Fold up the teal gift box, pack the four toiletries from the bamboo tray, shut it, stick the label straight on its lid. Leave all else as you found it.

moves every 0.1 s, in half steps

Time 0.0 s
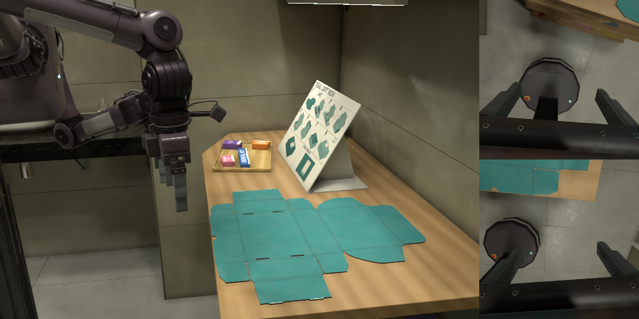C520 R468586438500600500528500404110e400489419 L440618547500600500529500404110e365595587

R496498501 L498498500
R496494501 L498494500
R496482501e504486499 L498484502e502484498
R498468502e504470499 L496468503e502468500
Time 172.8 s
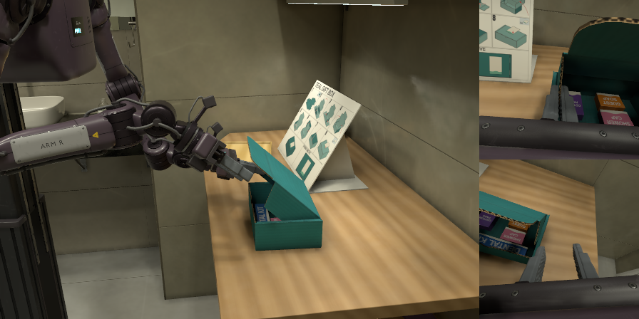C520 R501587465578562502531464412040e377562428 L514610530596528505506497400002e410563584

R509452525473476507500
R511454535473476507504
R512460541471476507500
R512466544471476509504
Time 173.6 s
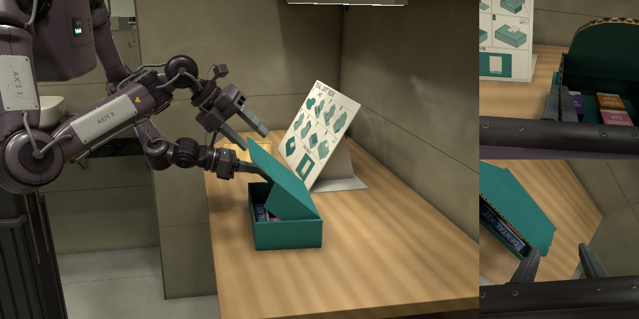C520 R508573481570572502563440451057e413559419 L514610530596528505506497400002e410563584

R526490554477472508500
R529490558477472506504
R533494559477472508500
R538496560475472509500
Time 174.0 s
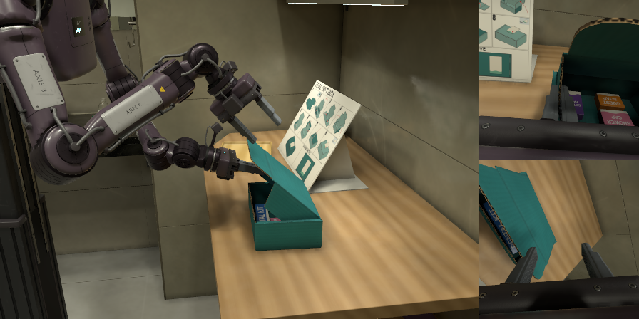C520 R515571493564577503575438478065e424559429 L514610530596528505506497400002e410563584

R540496564475472507500
R538494560479474506500
R521496539489484504500
R505498513496494501500
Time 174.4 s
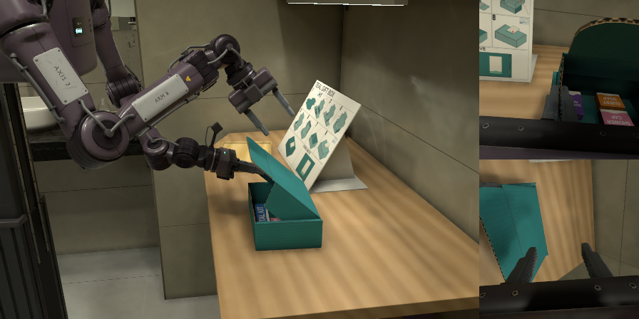C520 R523571506560580501580440501065e433557441 L514610530596528505506497400002e410563584

hold
R497498496
hold
hold
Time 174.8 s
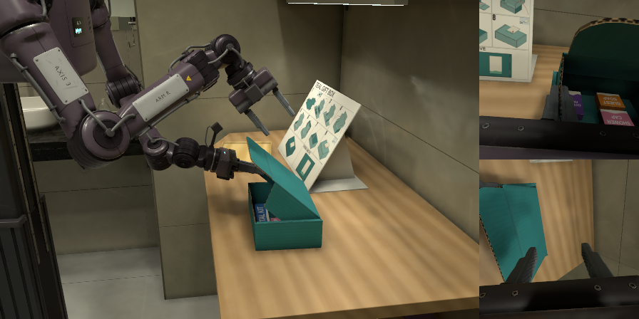C520 R523571505560580502580440502065e433557441 L514610530596528505506497400002e410563584

R466532494500498500500
R437562489500496500500
R439562491500496502500
R460546495501498504500 L498502500
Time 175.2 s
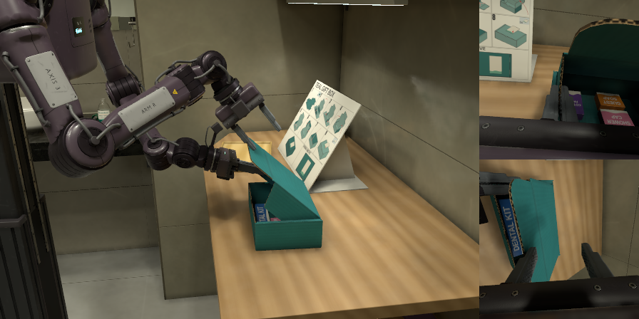C520 R513581504560580503580440503064e427559434 L514610530596528505506497400002e410563584

R475546499500500508500
R486550499500500510500
R498552498498500511500
R508550499498500509500
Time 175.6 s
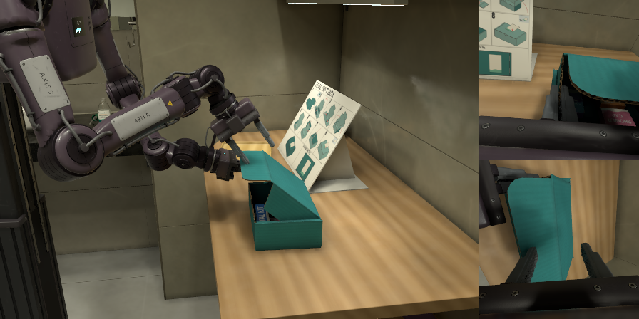C520 R510590504555584503584445504065e422562436 L514611530596529505506497400002e410563584

R516542499
R518532499
R512516498
R504506499500500500500
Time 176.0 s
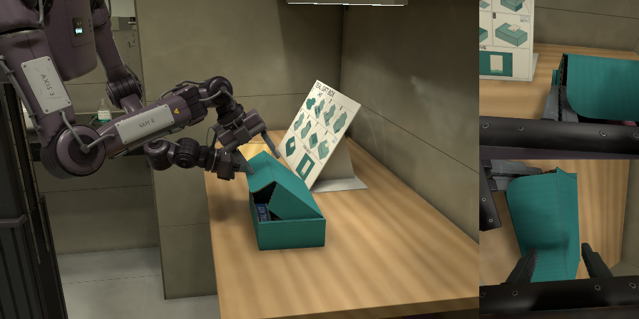C520 R513596504553585503585447504065e421563439 L515611531595529506507498400002e410563584

hold
hold
R496478499
R489454498501500496500
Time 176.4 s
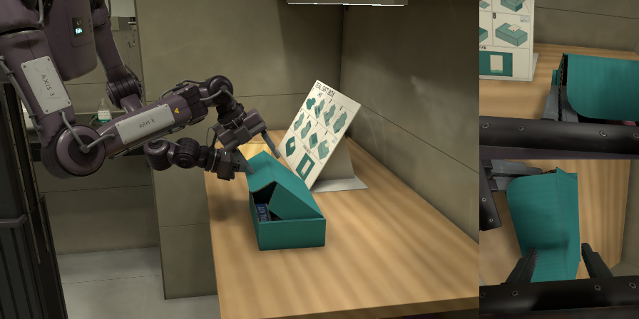C520 R513595504552585503585448504065e422563439 L515611531595529506507498400002e410563584

R487442498501500494497
R487444498499500496497 L495498497500502498522
R492464500
R496486499
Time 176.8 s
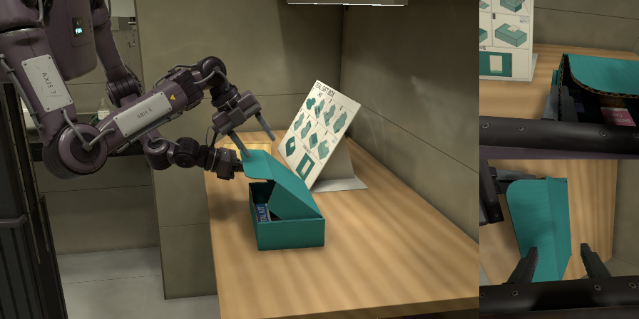C520 R511584504554584503584446504062e424561437 L515611530596529505506498400006e410563584

hold
hold
hold
L492496500
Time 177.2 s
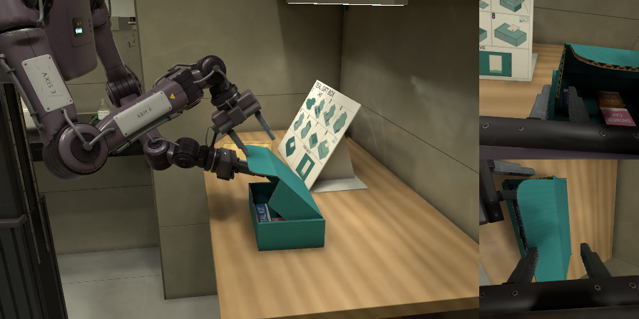C520 R511584504554584503584446504062e424561437 L514611530596529505506498400025e410563584

R498500500 L461488499498500502500
L433480502497500507515
L432480519495502515500e471484554
L450484538492502524536
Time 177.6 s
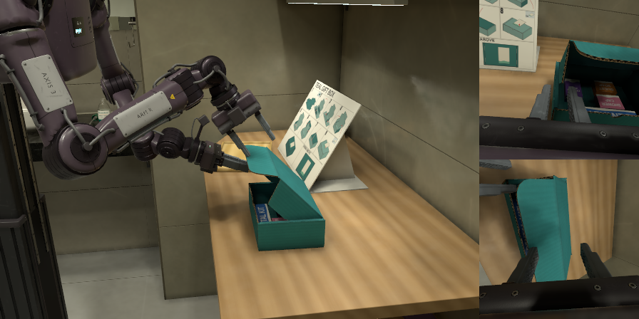C520 R511584504554584503584446504062e424561437 L502607533593537503505495400027e404561592

L479488551489504528500
L500492555489504528540
L518494552489504528532
L526498542491504528537
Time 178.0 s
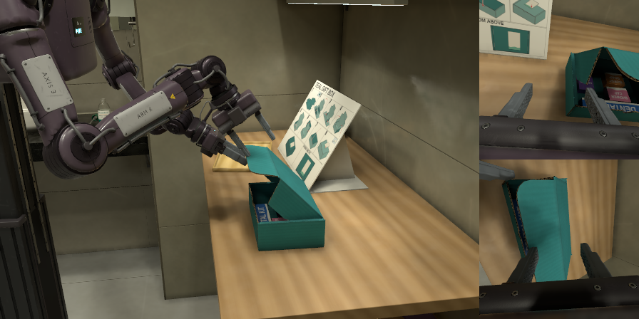C520 R511584504554584503584446504062e424561437 L503606544582556497505487401085e402552608

L535506524491504528500
L540520509491504528500
L547538501491504528500
L551548499491504526500
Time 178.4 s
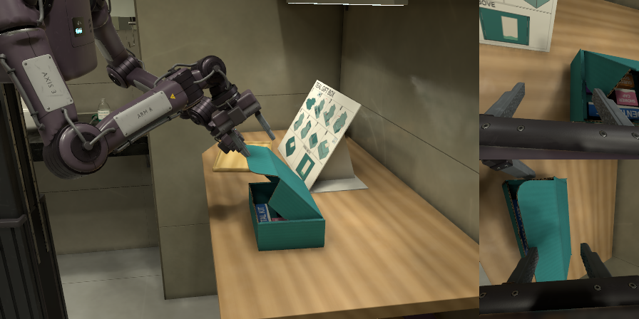C520 R511584504554584503584446504062e424561437 L514612547569572490506482402100e406551609

L530532498493502518500e532512474
L506510499
L496500499
hold
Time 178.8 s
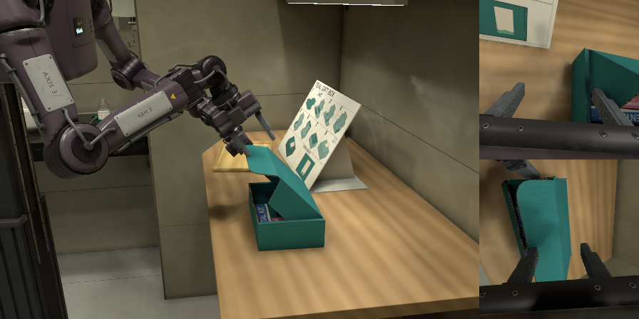C520 R511584504554584503584446504062e424561437 L516615547565575488506480402100e410552606

hold
hold
hold
L499498496
L497498496
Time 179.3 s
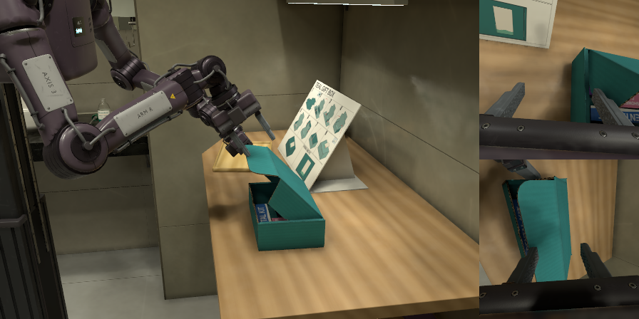C520 R511584504554584503584446504062e424561437 L516615546565575488506480402100e410552605

hold
hold
hold
R500498508 L500510498
R501498518500500502500 L499520496
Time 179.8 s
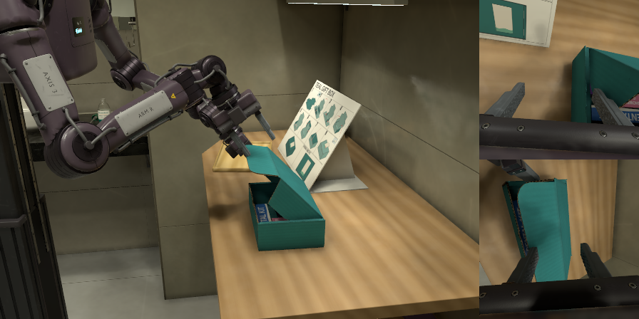C520 R511584505554584503584446504062e424561437 L516617546565575488506480402100e410552605

R504496524501498504500 L499522496500498500500
R502496524 L499522496
R502498522500498502500 L499522496
R502498520 L499520496
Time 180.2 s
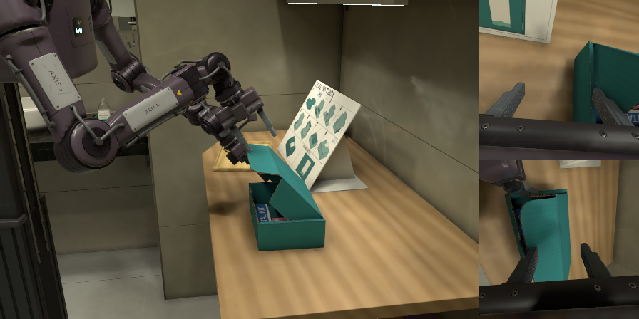C520 R512584511552585504585448505062e427561442 L517621546566575488507479403100e410554603

R500498512500500502500 L497518496
hold
hold
hold
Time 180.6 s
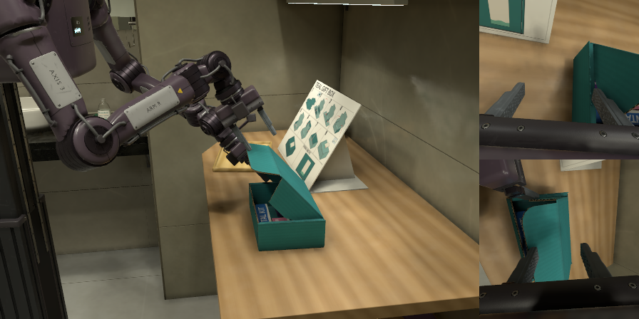C520 R512584512551586503586449505062e428561444 L517621546566574487507477403100e410554603

hold
hold
R501500494
hold
hold
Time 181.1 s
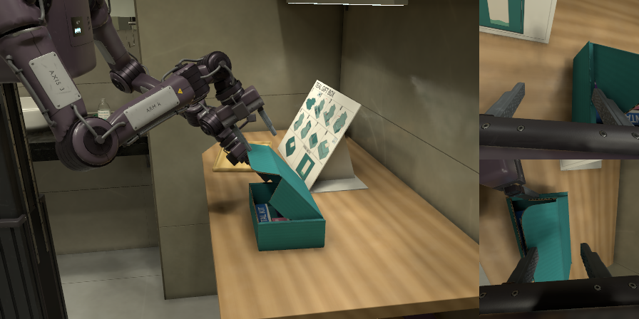C520 R512584512551586504586449505062e427561444 L517621546566574487506477403100e410554603

R501500496
L496514501507498503500
hold
R498506498
R498516498500500500494
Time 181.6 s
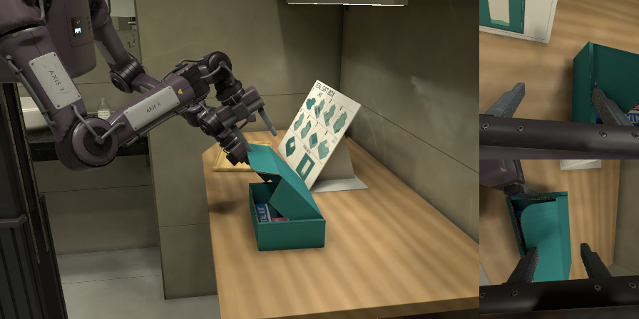C520 R512584511551586504586448505062e427561444 L517621546566574487507477403100e410554603

R495528497
R495540497
R504548497
R512550498
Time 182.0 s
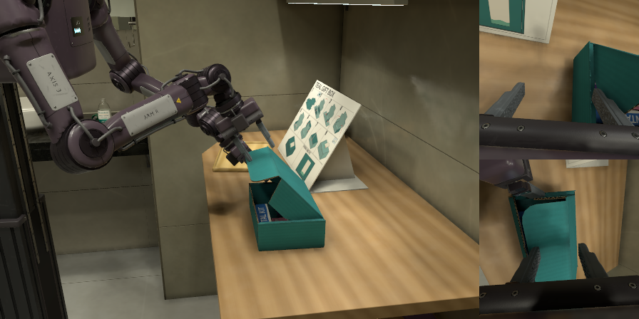C520 R512592511551586504586449505056e425562443 L517621546566574487507477403100e410554603

R518542499
R520532498500500498492
R522524498
R518526499e499502516
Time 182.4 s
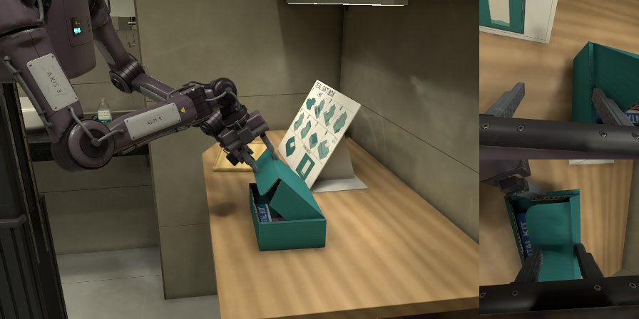C520 R516599512551586504586448505048e425562445 L517621546567574487507477403100e410554603

R504538497500500500500e492504512
R489550498500500500509
R489548496
R495540495
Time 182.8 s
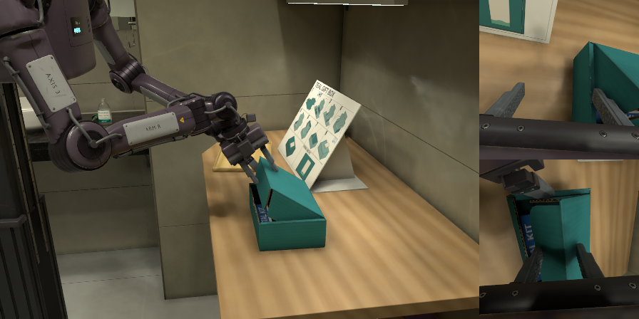C520 R515608512551586504585448505049e423563446 L517621546567574488507477403100e410554603

R499536496
R500532498
R500518498500500500497
R502510498
